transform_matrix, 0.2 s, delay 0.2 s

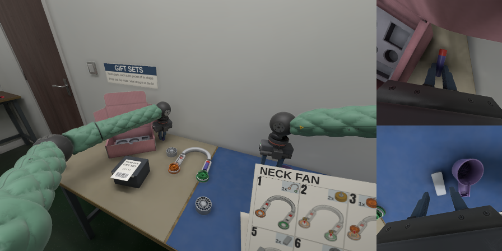R 761 -83 80, 0 0 -100, 12 -99 0, 50. L 881 525 19, 11 18 -98, 85 -52 0, 16. Base. Camera 149 38 551, 82 34 -46, 38 -92 0
right matrix: 0.993 0.115 0.004 0.761 0.115 -0.993 -0.001 -0.083 0.004 0.002 -1.000 0.080; gripper: 0.050
left matrix: 0.512 0.852 0.108 0.881 0.833 -0.523 0.180 0.525 0.210 -0.003 -0.978 0.019; gripper: 0.016
base: 0.000 0.000 0.000

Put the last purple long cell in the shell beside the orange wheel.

left matrix: 0.519 0.847 0.110 0.868 0.828 -0.531 0.179 0.506 0.210 -0.002 -0.978 0.053; gripper: 0.010
base: 0.000 0.000 -0.001
